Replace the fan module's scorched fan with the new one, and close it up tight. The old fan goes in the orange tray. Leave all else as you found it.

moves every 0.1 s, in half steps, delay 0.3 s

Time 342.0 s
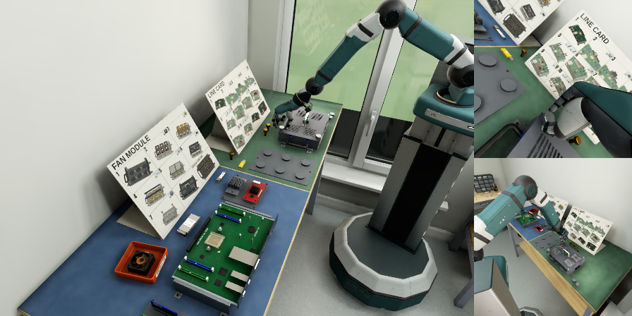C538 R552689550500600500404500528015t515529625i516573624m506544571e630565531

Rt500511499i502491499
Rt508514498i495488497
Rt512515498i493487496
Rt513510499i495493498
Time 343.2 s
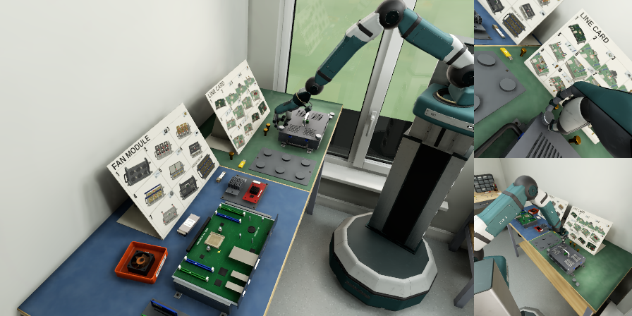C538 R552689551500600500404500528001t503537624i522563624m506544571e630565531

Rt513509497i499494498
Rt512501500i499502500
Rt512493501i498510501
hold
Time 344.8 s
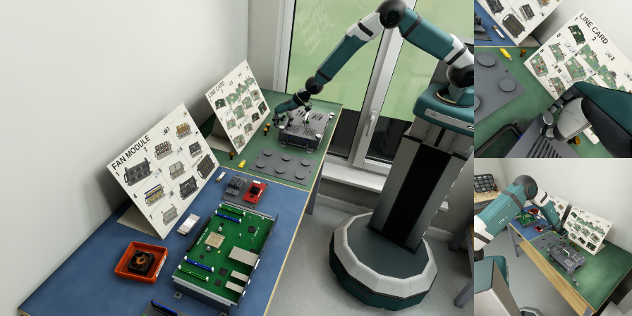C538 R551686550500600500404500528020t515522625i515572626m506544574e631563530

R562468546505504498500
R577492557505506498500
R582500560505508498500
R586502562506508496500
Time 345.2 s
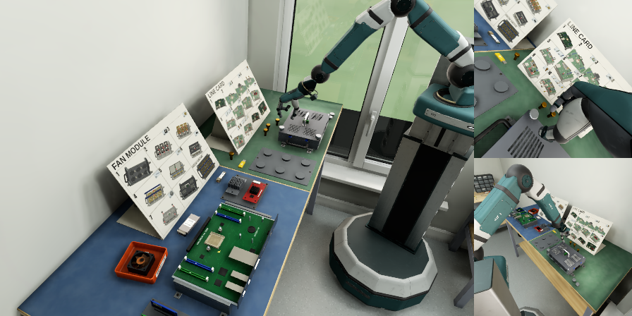C538 R560676557500600503405499530022t515521625i515572625m506543575e639554532

R585500563508508497500
R585500563508508497500
R585502563506510496500
R585500563506512496500
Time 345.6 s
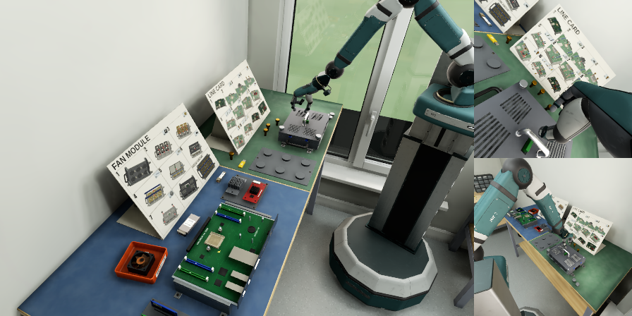C538 R578676570502600508407499536022t515521625i515572625m506543575e646548538

R585500563506512496500
R584500565507512495500
R582500564507512495500
R583500563507512495500
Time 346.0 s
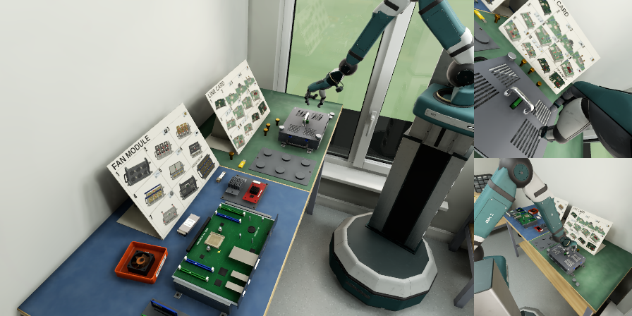C538 R596676583505599512410499544022t515521625i515572625m506543575e654545544

R583500563507512495500
R578510558504512495500
R569538551504512495500
R551564541504508497500
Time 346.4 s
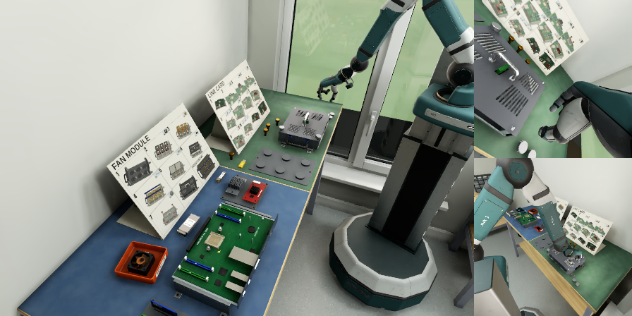C538 R614676596509598517415499552022t515521625i515572625m506543575e661544550

R531582524504504497500
R512582508
R504566502
R503546499500500500500
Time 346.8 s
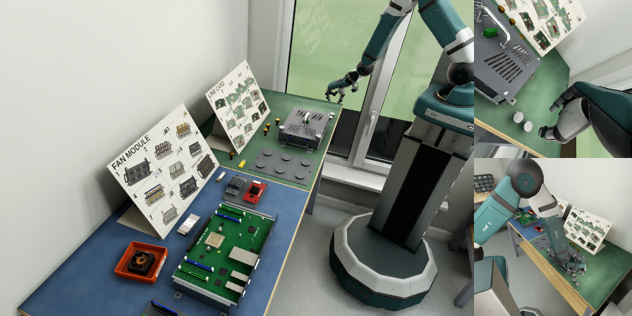C538 R625689604513597518418500557022t515521625i515572625m506543575e660553561

R501522498
R500506500
hold
hold
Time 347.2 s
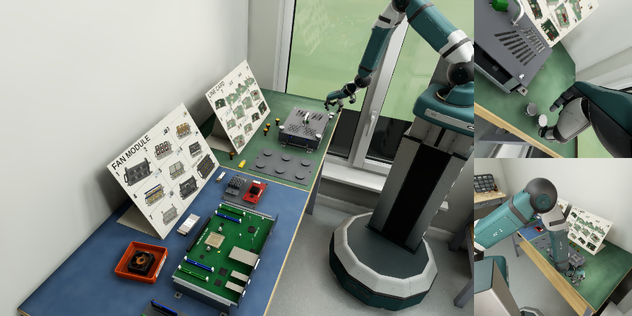C538 R625699604513597518418500557022t515521625i515572625m506543575e657561566

R501510503
R503520504500502500500
R502522501
R500518500
R500512500
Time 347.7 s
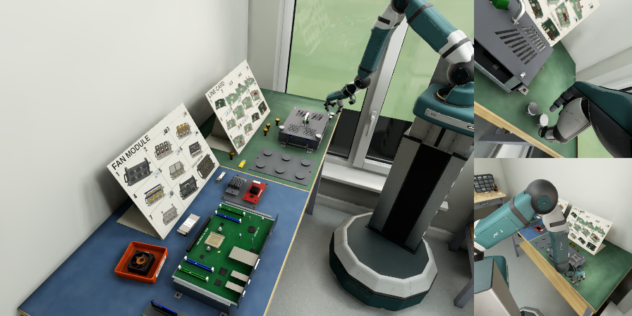C538 R626701605513597518418500558022t515521625i515572625m506543575e656563567

hold
hold
Rt500506500i500495500
hold
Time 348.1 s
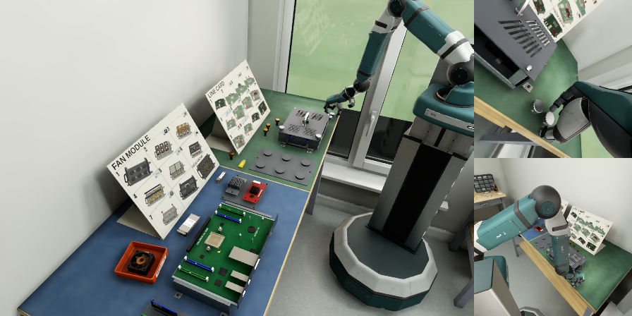C538 R626704605513597518419500558022t515521625i515572625m506543575e655566568

Rt500506500
Rt500505500i500495500
Rt500505500i500495500
Rt500505500i500495500
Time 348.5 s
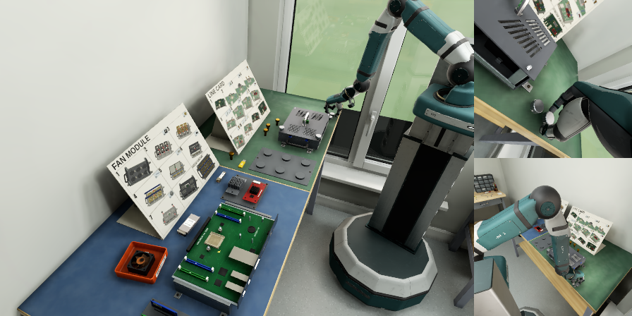C538 R626704605513597518419500558014t515527625i515568625m506543575e655566568

Rt500502499i500498499
Rt501505498i501494498m500500498
Rt501509497i501491497m500500497
Rt501511497i501490497m500500497
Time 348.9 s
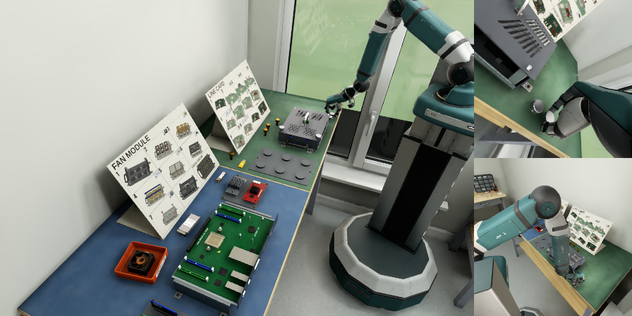C538 R626704605513597518419500558010t515529625i515565626m506543575e655566568

Rm500500497
Rm500500497
Rm500500497
Rm500500497
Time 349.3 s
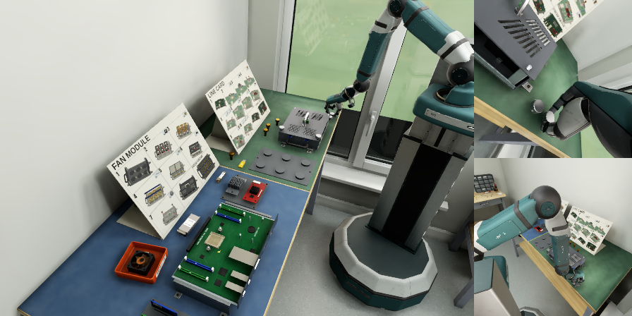C538 R626704605513597518419500558009t515530624i515564625m507544570e655566568

hold
R500496500m500500497
R500478500
R501456498m500500497
R501432498
R496416500500498500500m500501498
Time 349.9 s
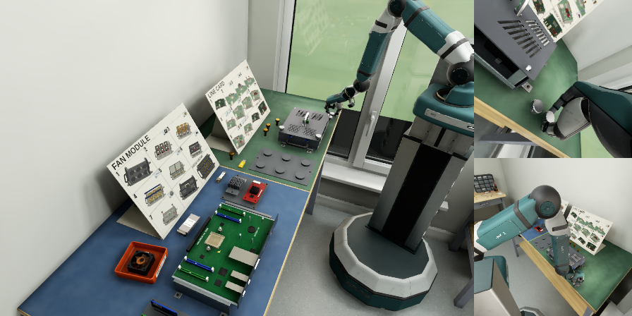C538 R626702605513597518419500558009t515530624i515564625m507544566e656564567

R472422498500494500500
R444438495500490500500
R420464495500486500500
R405488494500484500500
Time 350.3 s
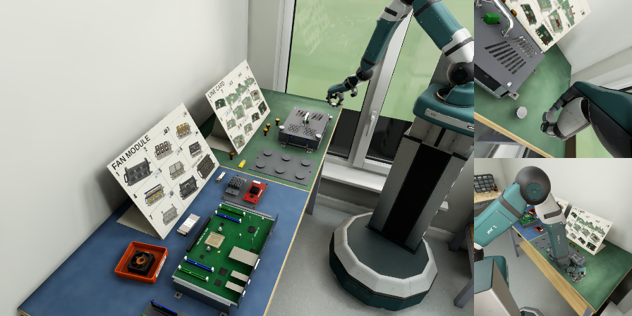C538 R623686605512597519417500556010t515530624i515564625m507545564e661551559

R401500489498482499500
R399500489500484500500
R399500489500484500500
R399500489500486500500
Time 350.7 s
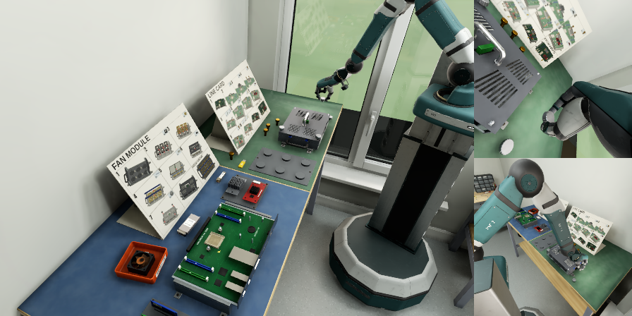C538 R604682604511597520411500546010t515530624i515564625m507545564e655551554

R405504489501488503500
R416510490501488503500
R446522492
R476530495
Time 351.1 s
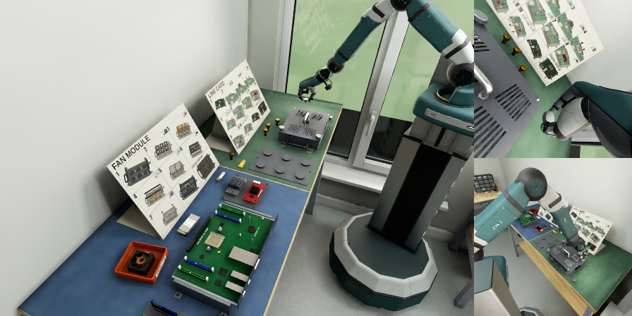C538 R583682602509597521407500536010t515530624i515564625m507545564e646558552

R493522496
hold
hold
Rt500510498m500500499
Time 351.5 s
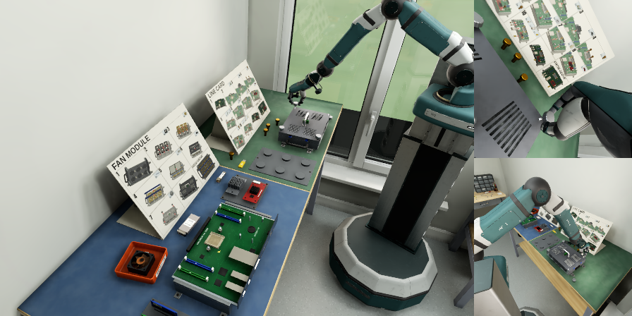C538 R575687601508597521406500533010t515530624i515564625m507545564e642564553

hold
R502504501
R503506499
R501508498
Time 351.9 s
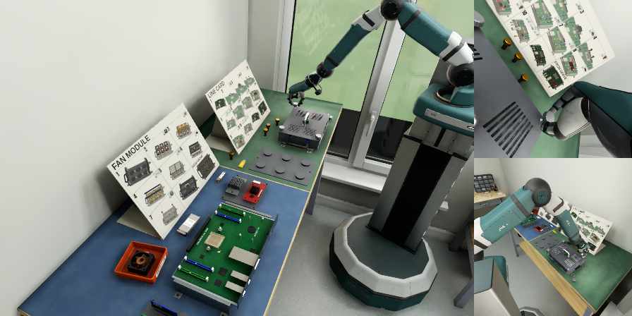C538 R575687601507597521406500533010t515530624i515564625m507545563e642564553

R500506500
R500504500
hold
hold
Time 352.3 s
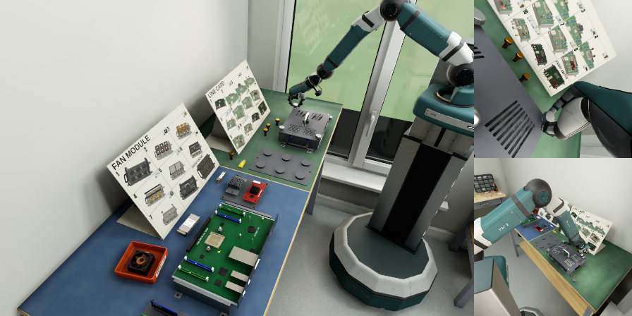C538 R575689601507597521406500533009t515530624i515565625m507545563e641565553

R500500500497504501500
R502500501492510503500
R501500503489516504500
R501500503487518505500
R501500503488520507500
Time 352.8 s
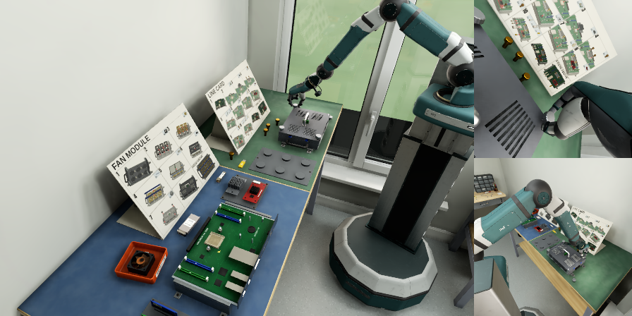C538 R575689601507598520407500536009t514531624i515565625m507545563e641565553

R503500504488520507500
R504500502488520507500
R502500501488518505500
R502500501490516506500
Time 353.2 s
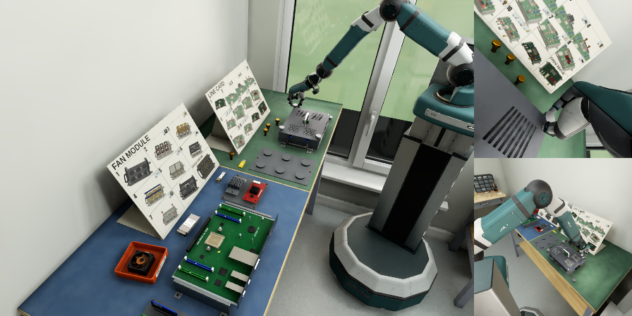C538 R575689601505599509412500548009t514530624i515565625m507545563e642565554

R502500501493512505500
R502496501496506503500
R502494501
R500494500
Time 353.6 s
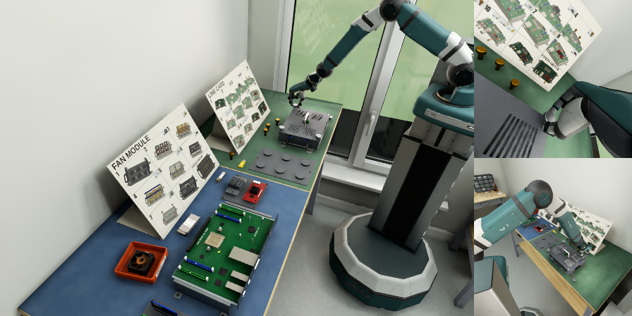C538 R575689601501600501420500559009t514531624i515565625m507545563e642565555

hold
hold
R501498498
hold
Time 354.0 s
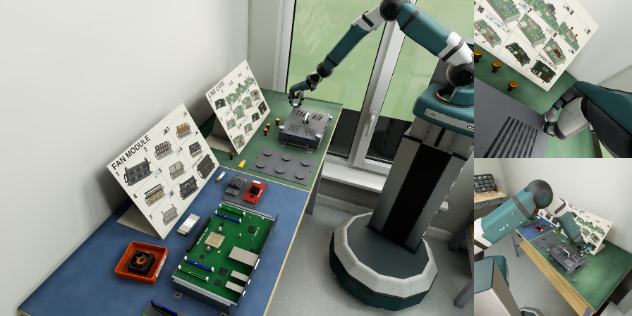C538 R575689601500600500420500561009t514530624i515565625m507545563e642565555

hold
R502498501
Rt501505499i501494499
Rt500501500i500499500
Rt500498500i500502500
Rt500496500i500504500
Rt500495500i500505500
hold
Rt500496500i500501500m500499505
Rt501498500m500499506
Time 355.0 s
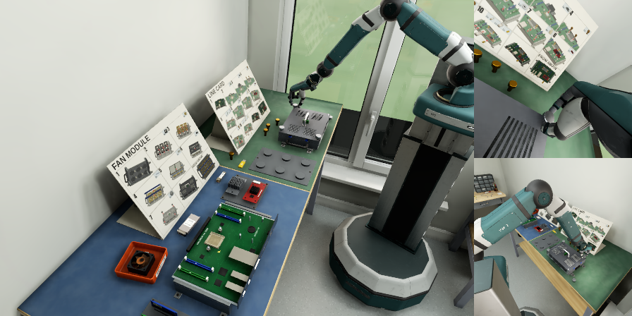C538 R576688601500600500420500561015t514527625i515569625m507545563e642565555

R505502498m500500506
R519502494500502500500m499500506
R529502494m499500505
R536502500500504500500m500499504
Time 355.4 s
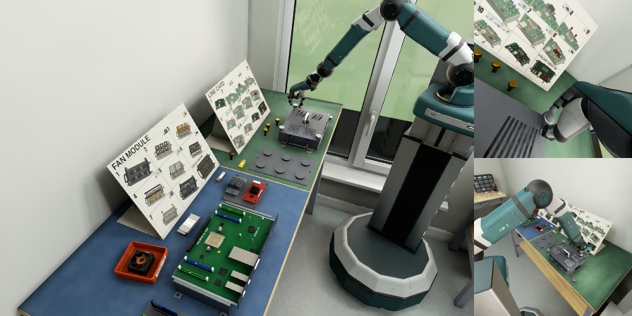C538 R576689601500600500421500561019t515524625i515570625m507544568e642565555

R518502513m500500502
R470502539i501492499
R441500544
R460502514498498499500i500499500
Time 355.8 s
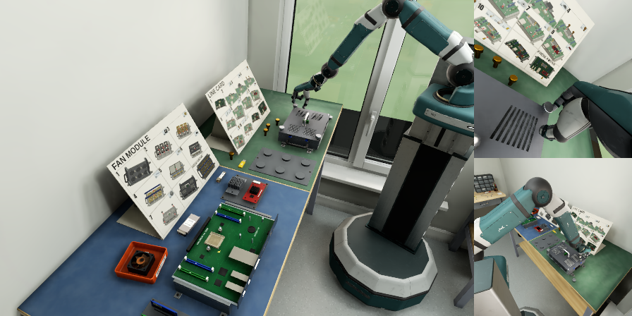C538 R581689602500600500422500563020t515523625i515573626m506543573e644563555

R486500482500496500500i500501500m500500501
R492498471502496501500
R483498476502496501500t507503500
R469498485500496500500t509505499
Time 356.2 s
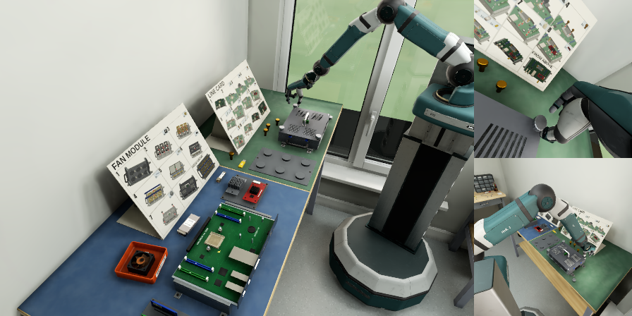C538 R573689605501600500421501561020t509521624i515570625m506543574e642568556

R482500482500496500500t511509499
R528500460t508514498
R559500456t504511498
R542496487500504500500t498501500
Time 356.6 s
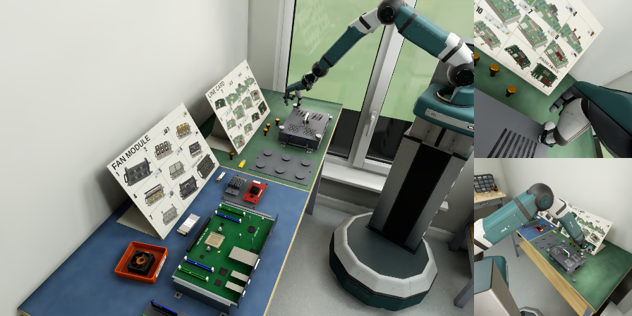C538 R570689601501600500419501558024t516518625i515570625m506543574e640568554

R514500518500504500500t496497501
R510502529500506500500
R524500527500506500500i498496500
R537500520498506499500i498493499
